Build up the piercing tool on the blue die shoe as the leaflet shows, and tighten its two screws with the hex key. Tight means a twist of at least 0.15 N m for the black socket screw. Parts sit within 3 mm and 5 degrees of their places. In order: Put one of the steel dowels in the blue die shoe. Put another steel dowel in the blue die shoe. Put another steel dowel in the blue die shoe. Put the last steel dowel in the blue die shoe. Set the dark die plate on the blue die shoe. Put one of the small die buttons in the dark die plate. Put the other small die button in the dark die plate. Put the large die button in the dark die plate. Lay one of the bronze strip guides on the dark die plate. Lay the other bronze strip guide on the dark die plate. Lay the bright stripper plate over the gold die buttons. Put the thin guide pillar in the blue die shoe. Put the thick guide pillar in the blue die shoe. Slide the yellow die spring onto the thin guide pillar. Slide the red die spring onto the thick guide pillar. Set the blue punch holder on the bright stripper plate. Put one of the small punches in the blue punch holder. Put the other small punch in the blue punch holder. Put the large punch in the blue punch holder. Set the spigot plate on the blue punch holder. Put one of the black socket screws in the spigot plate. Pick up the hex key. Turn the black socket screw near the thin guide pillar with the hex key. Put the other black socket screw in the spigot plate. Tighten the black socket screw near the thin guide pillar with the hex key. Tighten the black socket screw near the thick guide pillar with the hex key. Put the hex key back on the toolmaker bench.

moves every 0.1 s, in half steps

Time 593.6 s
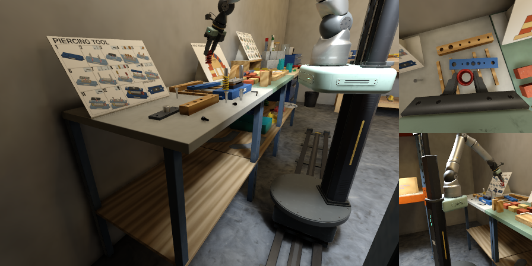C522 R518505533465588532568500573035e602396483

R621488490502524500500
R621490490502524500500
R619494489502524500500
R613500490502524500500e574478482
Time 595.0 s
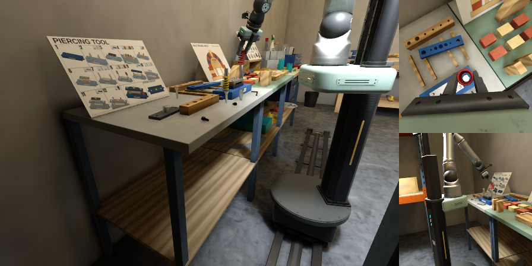C522 R559506529474586543586500552035e625387472

R500518498
R498518500
R500514500
hold
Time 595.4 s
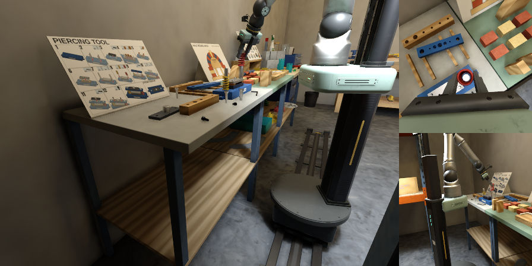C522 R559509529474587543586500552035e621389470

hold
hold
hold
hold
R500516500
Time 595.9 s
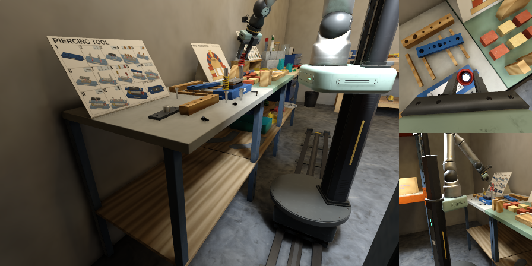C522 R559510529474587543586500552035e621389470

R500530500
R498536500
R500538500
R500540500
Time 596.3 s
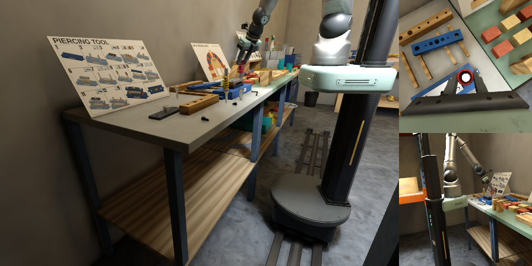C522 R559519529474586543586500552035e612393466

R500540500
R500538500
R500538500
R500540500
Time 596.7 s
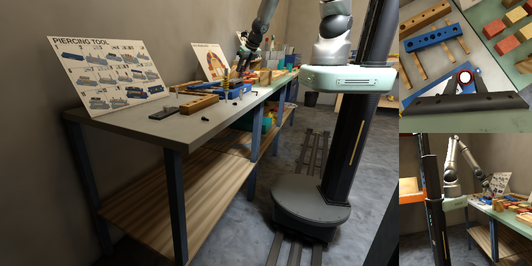C522 R559527529474586543586500552035e601400462

R500538500
R500528500
R500518502
R500510502
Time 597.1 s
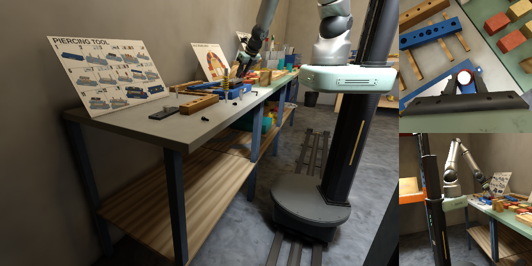C522 R559533529474587543586500552036e594405461

hold
hold
R500504500500500500522
hold
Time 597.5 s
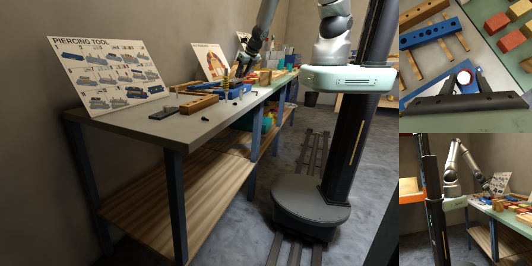C522 R559533529474586543586500552057e594405460

hold
hold
R500488500
R500466500
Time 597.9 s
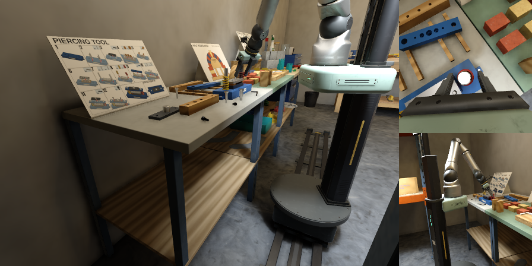C522 R559533529474586543586500552057e595405460

R498442502
R496424501498502500500
R487412506494510501500
R471402514489522502500
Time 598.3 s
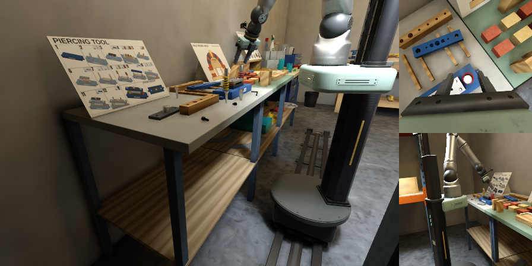C522 R557516529475587542587502549057e612392469

R454414523483536503500
R439444528479546505500
R430474529477550504500
R428494529477552502500
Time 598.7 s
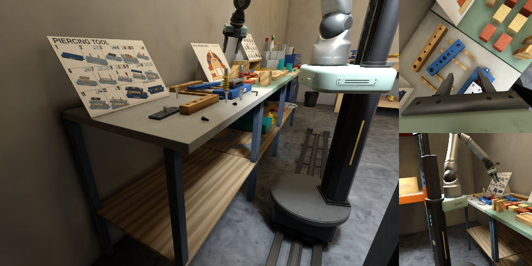C522 R543503536487593533599510512057e613390479

R430506531480554501500
R430516529482554501500
R430524529484554499500
R430532531486554498500
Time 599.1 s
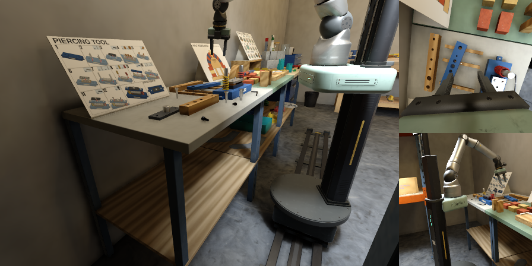C522 R527507542500597523595508469057e593402482

R430550529488554498500
R432568529490552496500
R443586527493546495500
R456602519494534497500
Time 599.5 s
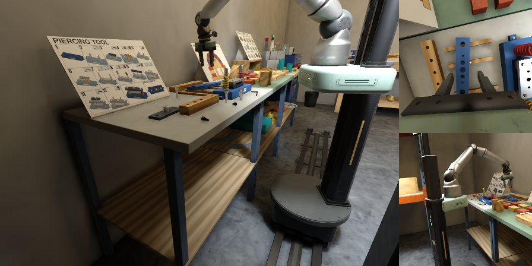C522 R513523548511598514576501436057e572422488

R474596512496522499500
R489574506500510500500
R496546501
hold
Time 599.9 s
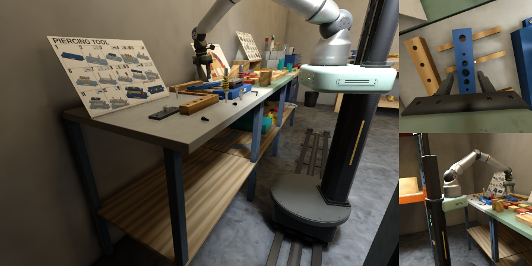C522 R511538549512598513572500430057e564435492

R500502500
hold
hold
hold
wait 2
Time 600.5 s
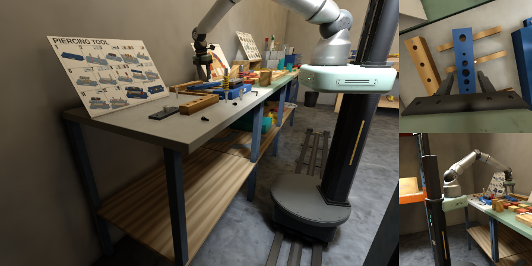C522 R511538549512598513572500430057e564434492

R500500500500500500517
hold
hold
hold
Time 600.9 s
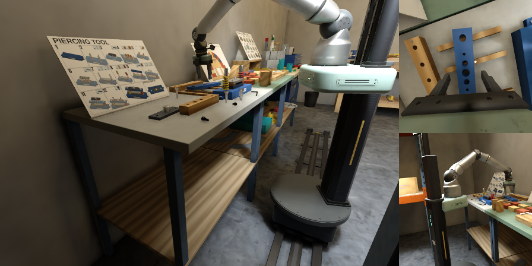C522 R511538549512598513572500430074e564434492

R500508500
R500522500
R502536500
R502544502
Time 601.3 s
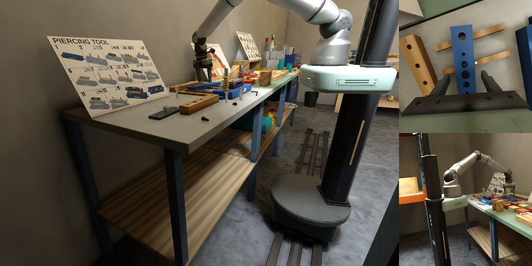C522 R511542549512598513572500430074e563437492

R500540502
R500528500
R500516498
hold
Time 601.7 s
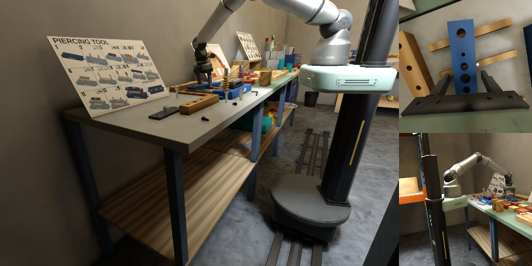C522 R511549549512598513572500430074e561441493

hold
hold
R500500500500500500460
R500500500500500500460
R500500500500500500460
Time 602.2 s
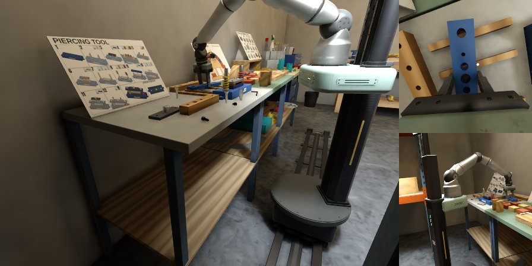C522 R511549549512598513572500430051e561441493

R500500500500500500490
R500500500500500500490
R500500500500500500490
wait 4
R500476500
R500448498498498500500
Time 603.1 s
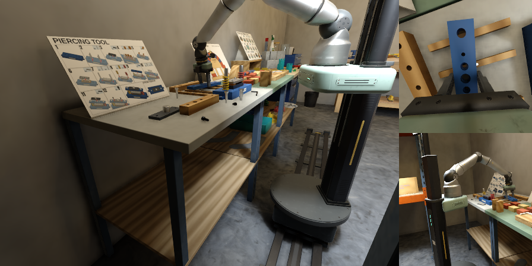C522 R511547549512598512572500431052e561440493

R503408494496484499500
R510382487494470499500
R515396480492458499500
R520426477492448499500
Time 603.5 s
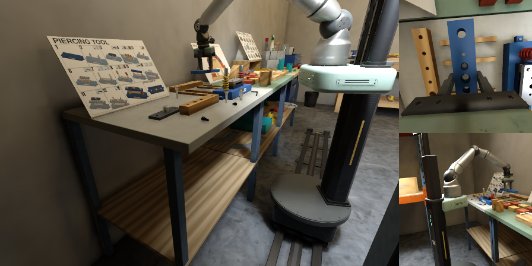C522 R514527546510599510588496452052e569426492

R520454475490444498500
R521466473490446498500
R520474475490446498500
R520480475492444499500
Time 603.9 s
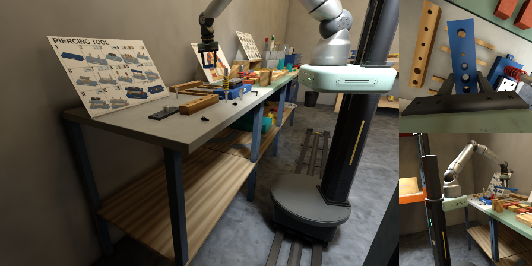C522 R518522541508599507599493490052e577416494

R522482475492446501500
R521482473492446501500
R521482473492446501500
R521484473492446501500
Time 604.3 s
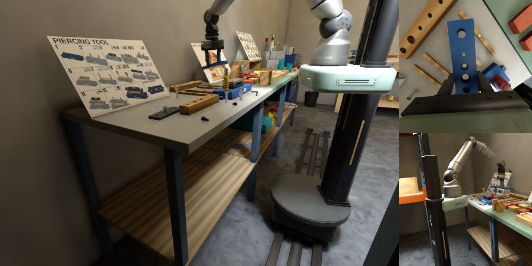C522 R523520534504600503592495539052e584409496

R522484475494446501500
R522482475493446503500
R523482473493444503500
R522482475495444503500
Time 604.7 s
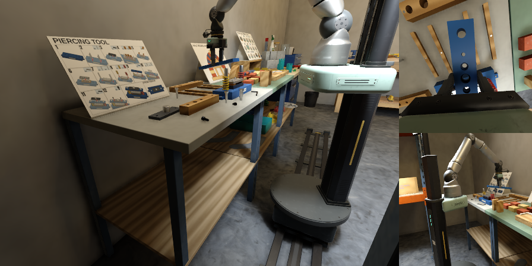C522 R528518529501600499566500575052e591404499

R522484475495446503500
R523484473495446503500
R520484475495446505500
R522482475495444505500
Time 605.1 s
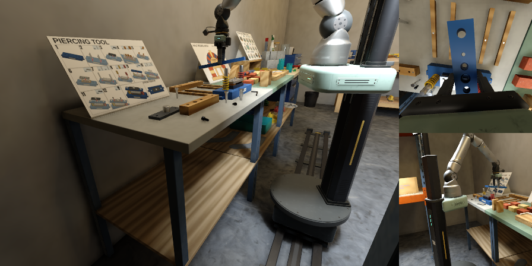C522 R533516523499600496528505596052e597399501

R522482475497444506500
R523484473497446506500
R521484473497446506500
R522482475497446508500
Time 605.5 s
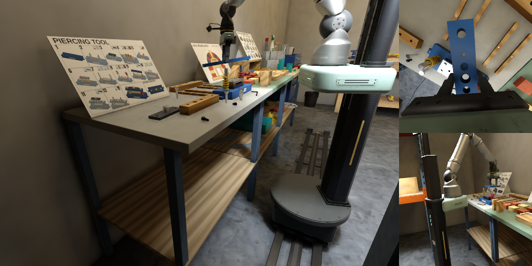C522 R537514517496600492483507598052e603396503

R522482475498446510500
R522484475498446510500
R522484475499444508500
R522484475501446508500
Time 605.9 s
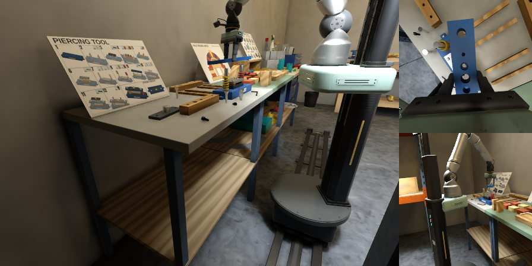C522 R542513512494599488442506582052e610393504

R522488475500446510500
R520494475500448510500
R517506483499460508500
R512514488499474506500
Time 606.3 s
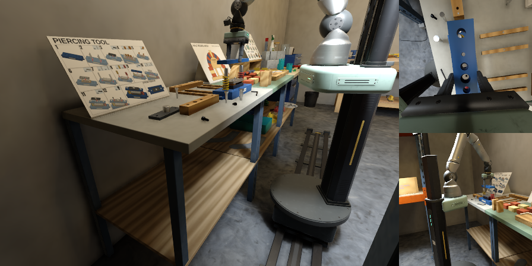C522 R546514507491599485417501556052e614391505

R505508495499488504500
hold
R502492500500500500500
hold
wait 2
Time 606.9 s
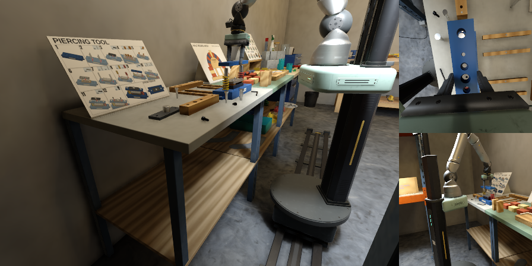C522 R546516506491598485416500554052e613392506

R500490500500498500500
hold
hold
R502492500
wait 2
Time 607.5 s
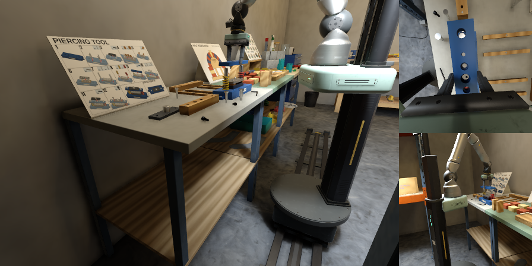C522 R546516506491599485415500553052e613392506

R502502500
R502510500498500502500
R500510500
R500504502
